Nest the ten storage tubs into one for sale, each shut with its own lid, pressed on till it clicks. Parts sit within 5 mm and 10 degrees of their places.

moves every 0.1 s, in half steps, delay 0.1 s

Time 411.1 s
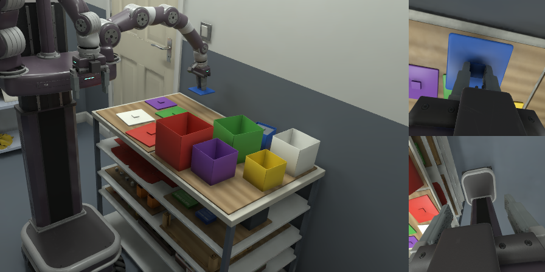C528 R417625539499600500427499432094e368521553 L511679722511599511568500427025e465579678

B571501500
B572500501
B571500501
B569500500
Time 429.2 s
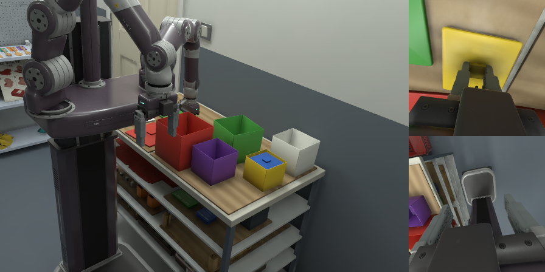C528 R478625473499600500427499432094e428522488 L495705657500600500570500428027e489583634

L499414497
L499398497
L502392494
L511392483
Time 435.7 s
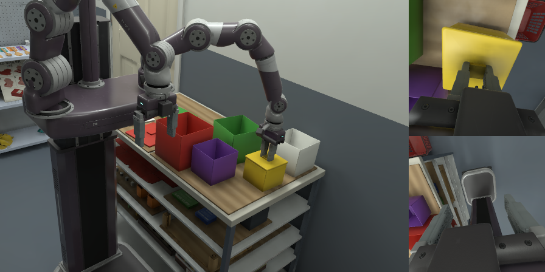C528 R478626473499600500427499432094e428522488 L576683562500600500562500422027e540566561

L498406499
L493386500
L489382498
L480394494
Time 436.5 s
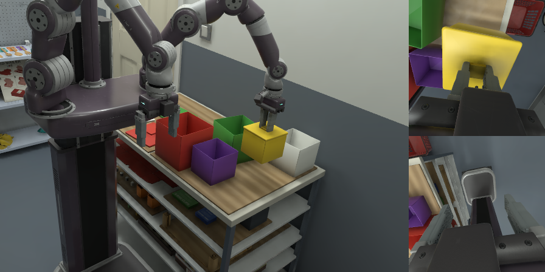C528 R478625473499600500427499432094e428522488 L568650559501600500563500422027e524539560

L396486468
L402492470501498503500
L417494473
L440494481499498502500
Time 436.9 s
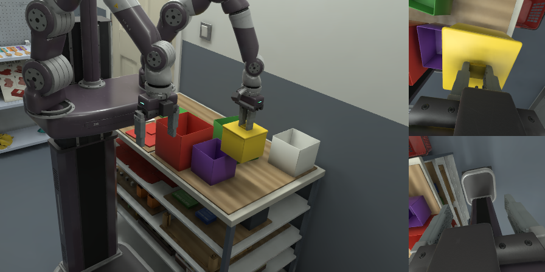C528 R478625473499600500427499432094e428522488 L548648552501600501564500423027e513531556

L459494489
L477494494
hold
hold
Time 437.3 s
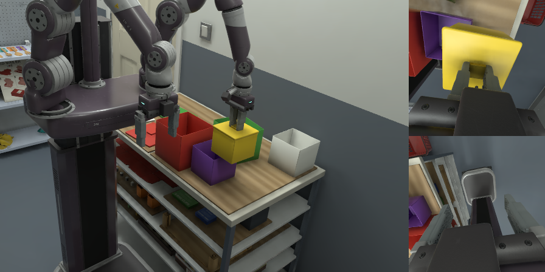C528 R478625473499600500427499432094e428522488 L541648550500600500565500424027e508528554

hold
L486492514
L471488529
L458482544
L449482555
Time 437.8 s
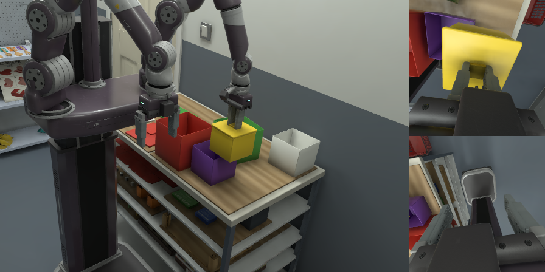C528 R478626473499600500427499432094e428522488 L538647553501600500565500424027e506527556

L448490559
Re500502500 L453502552e491492528
L465518537
L479532520
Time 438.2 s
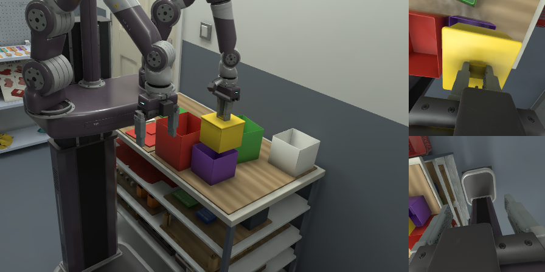C528 R478625473499600500427499432094e428522488 L527646565501600500565499424027e502524564

L490536508
L496530502
L497524501
L496524499
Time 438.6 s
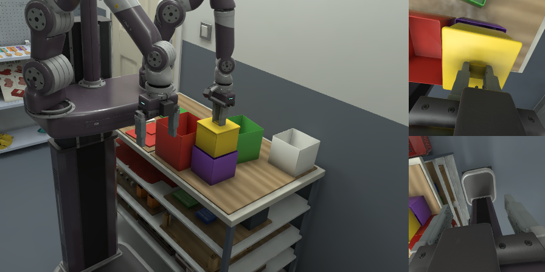C528 R478625473499600500427499432094e428522488 L526654567500600500565500424027e508529565

L496530499
L497538501e533538501
Re504496498 L497552501e522554500
Re506492499 L497562501e507566500
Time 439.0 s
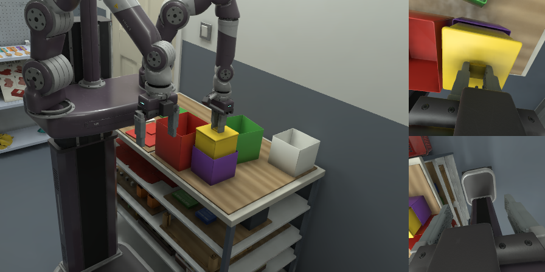C528 R478625473499600500427499432094e428522488 L526662567500600500565500424027e515535565

Re504494498 L496558499e498562499
Re503498499 L496546499e497552498
Re504498498 L497532501e497538498
Re503498499 L497522501e497528498
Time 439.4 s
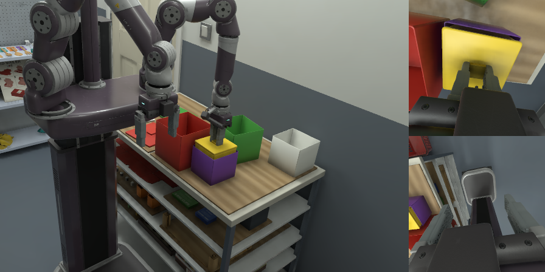C528 R478625473499600500427499432094e429521488 L526675567500600500565500424027e516548566

Re500498500 L497516501e497522498
L498514499e501520498
Re499502502 L498512499e498516499
L496508499e499512497
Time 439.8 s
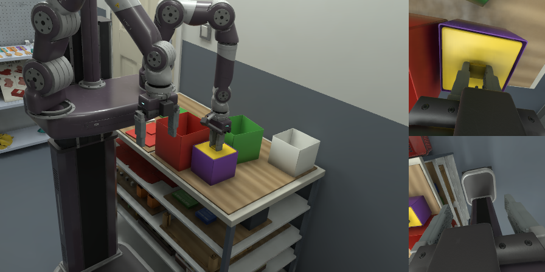C528 R478626473499600500427499432094e429521488 L526681567500600500565500424027e516554566

Le501506498
L497496501
hold
hold
Re502500501 L497498501500500500511e481504497
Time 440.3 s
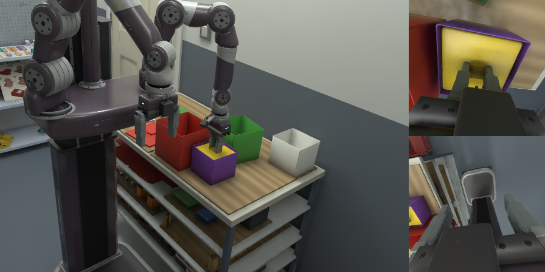C528 R478625473499600500427499432094e429521488 L526682567500600500565500424027e516556566

hold
hold
hold
L498496499
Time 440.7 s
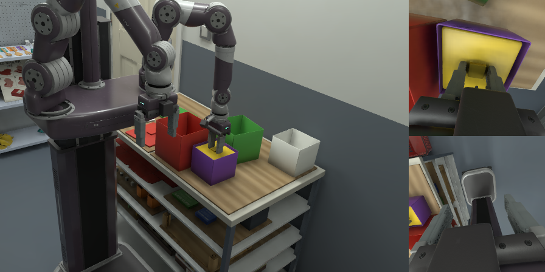C528 R478625473499600500427499432094e429521488 L526682567500600500565500424038e514556565

L498482499
L496464502
L494440508
L493424517
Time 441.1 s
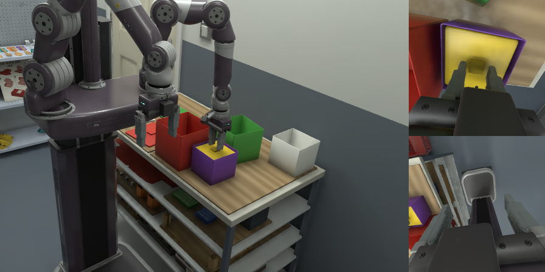C528 R478626473499600500427499432094e429521488 L525677567500600500564500424038e512553565

L488422535
Re499500502 L483430554502498501510e458444527
L479452575
L477474591
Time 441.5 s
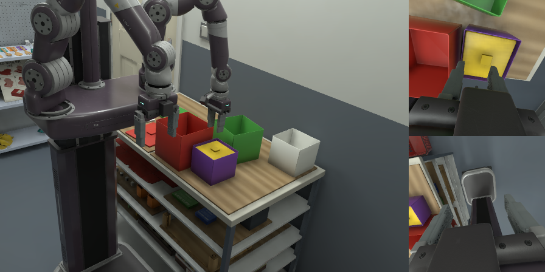C528 R478625473499600500427499432094e429521488 L523662576501600500565500424048e501539569

L476494600
L472506602
L471512604502498501500
L471516604
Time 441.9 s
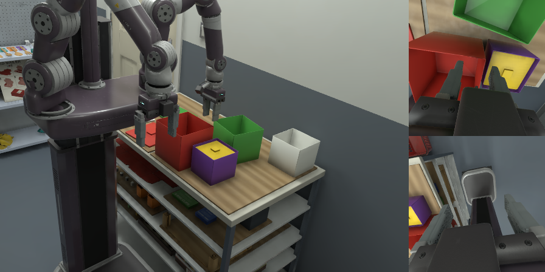C528 R478625473499600500427499432094e429521488 L518661597501600499565499424048e497538580

L472516599
L473516597
L476514585
L479510570
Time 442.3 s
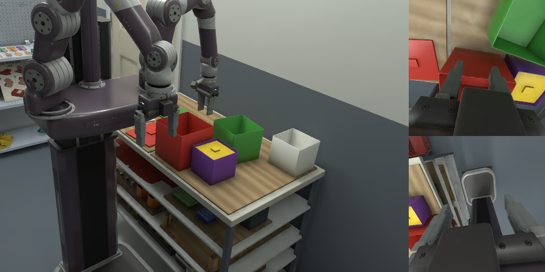C528 R478625473499600500427499432094e429521488 L512665620501600499566499425048e495544597

L484508552
L489504534
L495502518
L497500505
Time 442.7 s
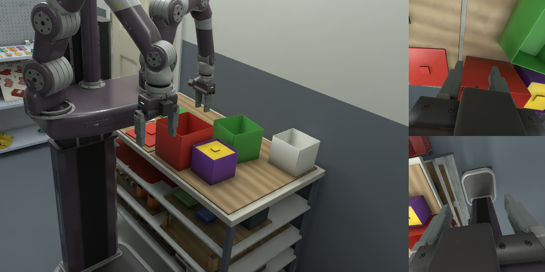C528 R478625473499600500427499432094e429521488 L510666628500600500566500425048e493546602

hold
hold
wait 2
L499498497
hold
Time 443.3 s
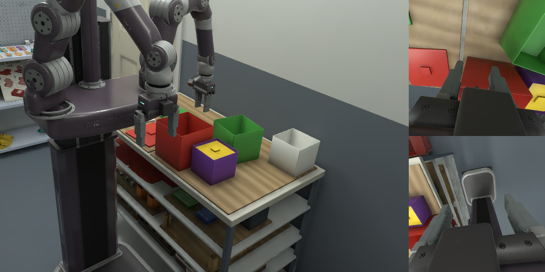C528 R478625473499600500427499432094e429521488 L510666628500600500566500425048e494546602

hold
hold
B497500500
B488500500
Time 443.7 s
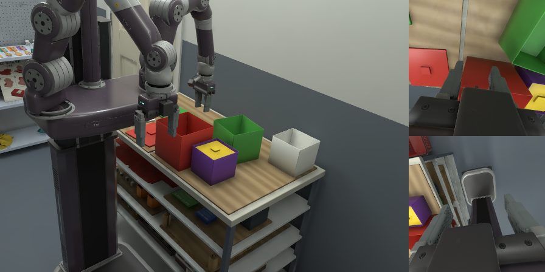C528 R478625473499600500427499432094e429521488 L510666628500600500566500425048e494546601

L497500501 B475500499
B461499499
B451499499
B443499499
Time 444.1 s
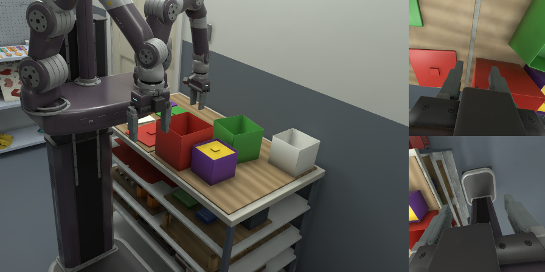C528 R467626484499600500427499432094e418521499 L500667638500600500566500425048e483546613

B439499499
B437499499
B439499499
B443499499
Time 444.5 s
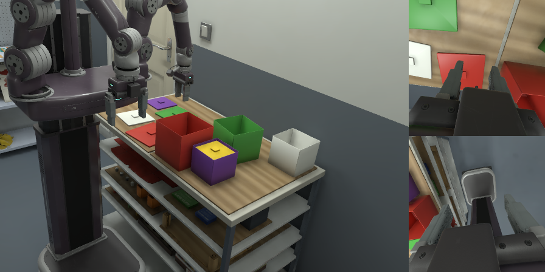C528 R451625501499600500427499432094e404521513 L483667655500600500565500424048e469546627

B451499499
B461499499
B472500499
B486500500
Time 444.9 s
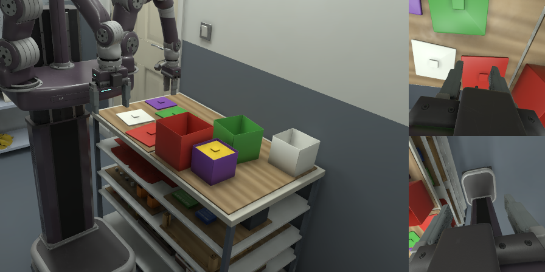C528 R436625516499600500426499432094e389521529 L469667670501600500565499424048e455546642

L504498493
hold
hold
hold
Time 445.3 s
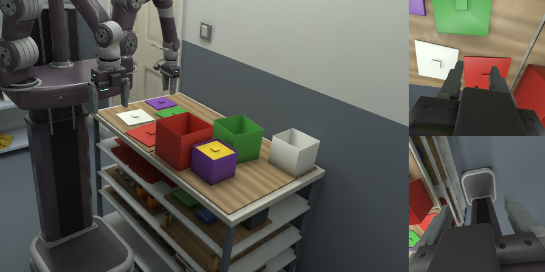C528 R436626516499600500426499432094e387521532 L469667670500600500565500424048e453546645

hold
hold
hold
hold
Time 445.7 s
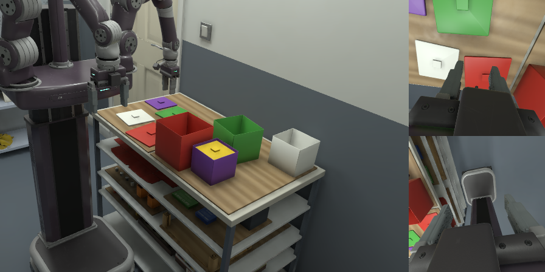C528 R435625517499600500426499432094e387521532 L469667671500600500565500424048e452546645

hold
L497500501
L494504516
L490512532
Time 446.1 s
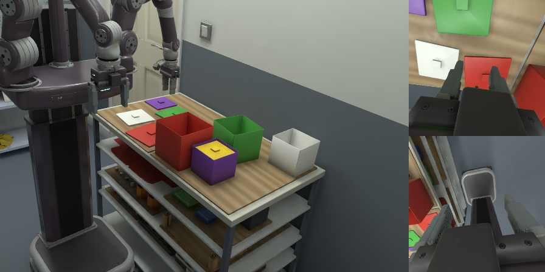C528 R436625517499600500426499432094e387521532 L469667671500600500565500424048e452546645

L486520553
L482528570
L480532583
L477536591
